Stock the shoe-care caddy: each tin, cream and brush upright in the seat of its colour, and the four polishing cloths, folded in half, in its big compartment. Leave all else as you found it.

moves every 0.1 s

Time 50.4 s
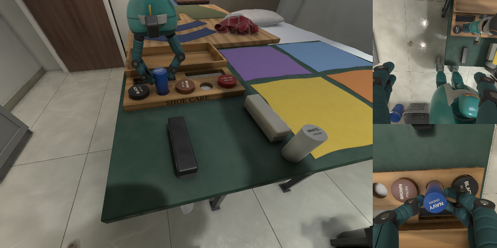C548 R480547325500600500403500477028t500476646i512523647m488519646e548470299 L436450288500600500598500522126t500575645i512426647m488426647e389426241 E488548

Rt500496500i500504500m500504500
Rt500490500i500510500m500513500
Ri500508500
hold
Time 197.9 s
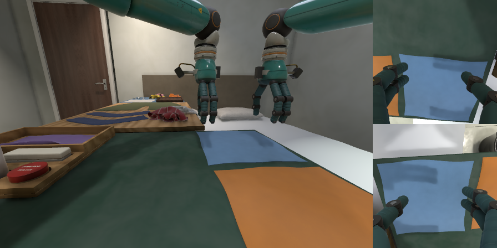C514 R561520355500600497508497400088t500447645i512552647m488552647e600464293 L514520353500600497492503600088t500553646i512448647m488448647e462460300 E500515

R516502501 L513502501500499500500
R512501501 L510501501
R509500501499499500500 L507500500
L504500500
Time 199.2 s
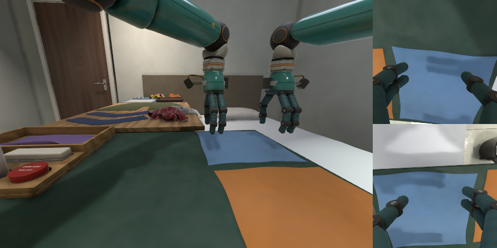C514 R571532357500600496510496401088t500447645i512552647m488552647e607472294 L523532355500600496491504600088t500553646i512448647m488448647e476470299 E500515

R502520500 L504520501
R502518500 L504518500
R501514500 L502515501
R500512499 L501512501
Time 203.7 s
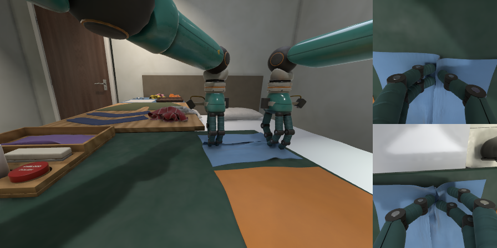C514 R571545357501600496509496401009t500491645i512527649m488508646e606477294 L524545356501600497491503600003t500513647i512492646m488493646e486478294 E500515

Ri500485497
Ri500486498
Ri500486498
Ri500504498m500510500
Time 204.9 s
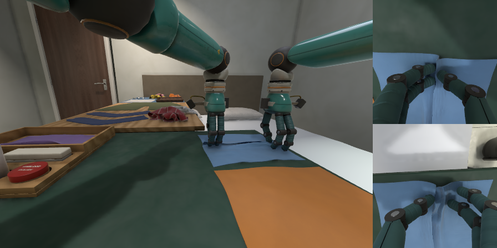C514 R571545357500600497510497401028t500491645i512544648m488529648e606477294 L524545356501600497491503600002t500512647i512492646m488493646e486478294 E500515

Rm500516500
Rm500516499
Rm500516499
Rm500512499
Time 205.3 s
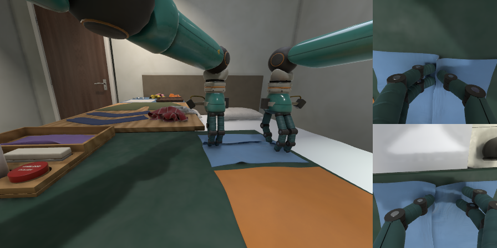C514 R571545357500600497510497401041t500491645i512552647m488546647e606478293 L524545356501600497491503600002t500512647i512492646m488493646e485478294 E500515

hold
Rt500486500
Rt500483502
Rt500480504
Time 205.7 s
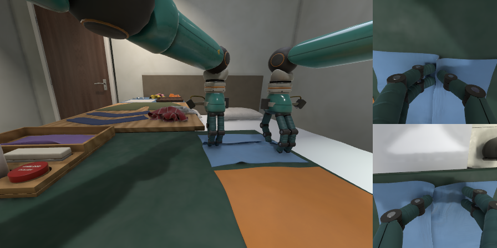C514 R572545357500600497510497401050t500485644i512552647m488552647e607478293 L524545356501600497491503600002t500512647i512492646m488493646e485478294 E500515

Rt500477504
Rt500477503
Rt500478502
Rt500479500
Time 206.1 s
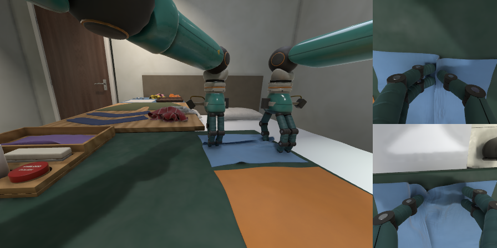C514 R572545357500600497510497401064t500471647i512552647m488552647e607477293 L524545356501600497491503600002t500512647i512492646m488493646e485478294 E500515

Rt500479500
Rt500481499
hold
hold
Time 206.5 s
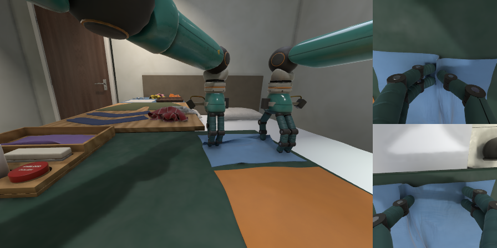C514 R571545357500600497510497401078t500457646i512552647m488552647e607477293 L524545356501600497491503600002t500512647i512492646m488493646e486478294 E500515

R500503501
hold
Rt500494500
L500502499
L500501499
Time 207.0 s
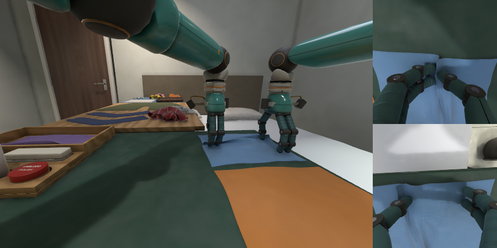C514 R571545357500600497510497400081t500454645i512552647m488552647e607478293 L524545356501600497491503600002t500512647i512492646m488493646e486478294 E500515

L500500499e506500497
L500499499e506500496
Le504500498
hold
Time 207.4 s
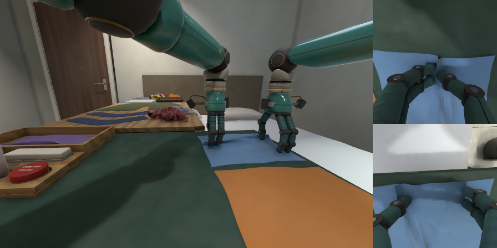C514 R571545357500600497510497400082t500452646i512552647m488552647e607478293 L524545356500600496491504600000t500510646i512493646m488493646e488478293 E500515

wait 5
L500501501
hold
hold
L500498501
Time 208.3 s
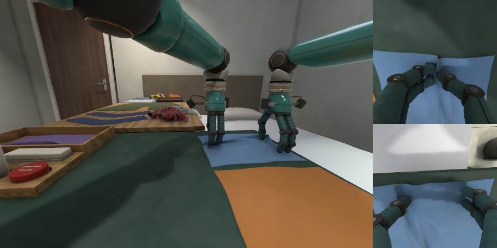C514 R571545357500600497510497400082t500452646i512552647m488552647e607478293 L524545356500600497491503600000t500510646i512493646m488493646e488478293 E500515

R500502501498500500500 L500495501e493496504
R500502501497500500500 L500492501e490494507
L500492500e491494506
R500503501497500499500 L500492500e497495502
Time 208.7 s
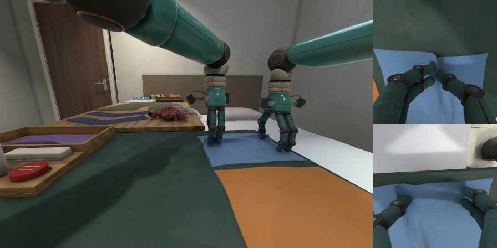C514 R572545357500600495509495401082t500452645i512552647m488552647e606477294 L524541356500600497491503600000t500510646i512493646m488493646e485476295 E500515

L500493501e502497499
R500503500
hold
hold
Rt500509500i500491500m500491500
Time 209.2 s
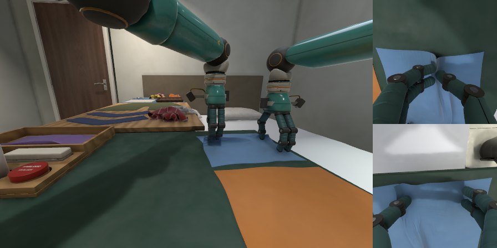C514 R571545357501600494509494401083t500452645i512552647m488552647e605477294 L524540356500600496491504600000t500510646i512493646m488493646e485475295 E500515

Rt500519501i500481500m500482500
Rt500516502i500485501m500486501
R501503498498500500500t500515502i500487501m500488501
R501504497t500517501i500488501m500489501
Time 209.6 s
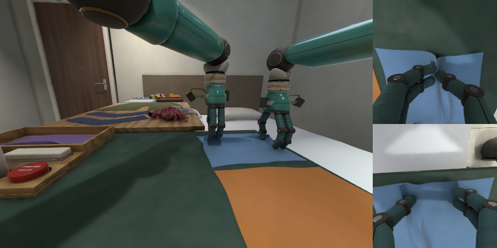C514 R571545358501600495509495401058t500461648i512536648m488537647e605477294 L524540356500600496491504600000t500510646i512493646m488493646e485475294 E500515

Rt500518500i500488501m500488501
Rt500519499i500487500m500488500
Rt500520498i500487499m500488500
Rt500520497i500486498m500487499
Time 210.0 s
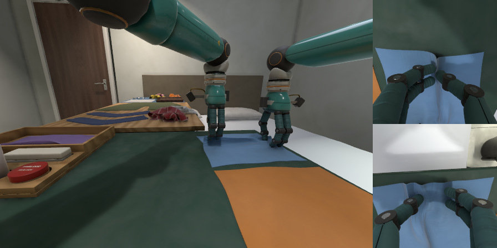C514 R571544358500600495509495401035t500472649i512523648m488525648e605477294 L524540356500600496491504600000t500510646i512493646m488493646e485475294 E500515

Ri500486497m500487498
Ri500488498m500487498
Ri500491498
Rt500505499m500494499
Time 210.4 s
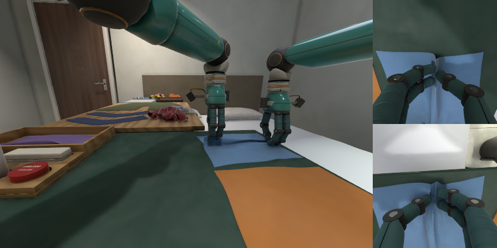C514 R571545357501600494509494401007t500486647i512511647m488510647e605477295 L524540356500600496491504600000t500510646i512493646m488493646e485475295 E500515

hold
hold
hold
R500503498
R500502498500500500500
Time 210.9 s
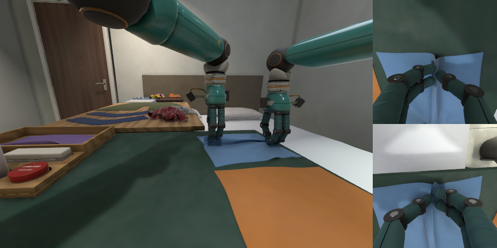C514 R571545357501600494509494401002t500488647i512507646m488507646e605477295 L524540356500600496491504600000t500510646i512493646m488493646e485475295 E500515

hold
R501501498501500500500
hold
hold
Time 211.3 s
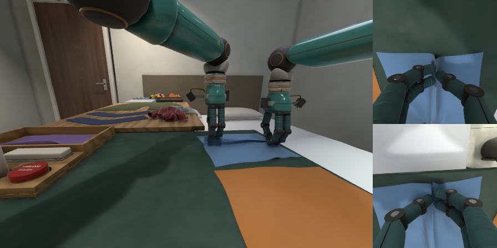C514 R572545357501600495509495401001t500489646i512507646m488507646e606477294 L524540356500600496491504600000t500510646i512493646m488493646e485475295 E500515

hold
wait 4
R500498500
R500495500
R500493500
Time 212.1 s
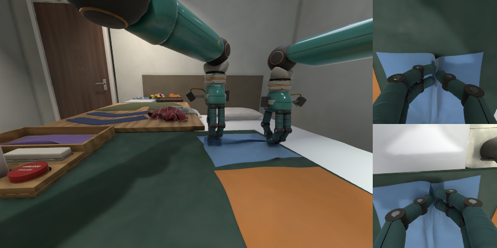C514 R572544357501600495509495401000t500490646i512507646m488506646e606477294 L524540356500600496491504600000t500510646i512493646m488493646e485475294 E500515

R499493500501500500500
R499493500
R500493500
R501494500
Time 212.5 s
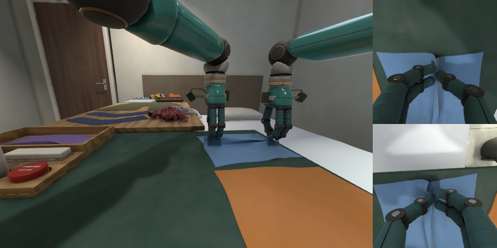C514 R571541357501600496509496401000t500491646i512507646m488506646e606476294 L524540356500600496491504600000t500510646i512493646m488493646e485475295 E500515

R501496500501500500500
R500498500
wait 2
R500500500
Rt500489500i500511501m500510501
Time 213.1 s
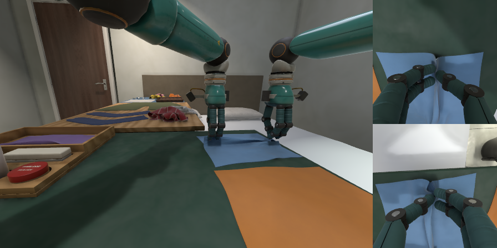C514 R571540357501600497509497400000t500491646i512506646m488506646e607475293 L524540356500600496491504600000t500510646i512493646m488493646e485475295 E500515

Rt500488499i500510500m500509500
Rt500487499i500510500m500509499
Rt500485500i500511501m500511500
Rt500488500i500513501m500512501
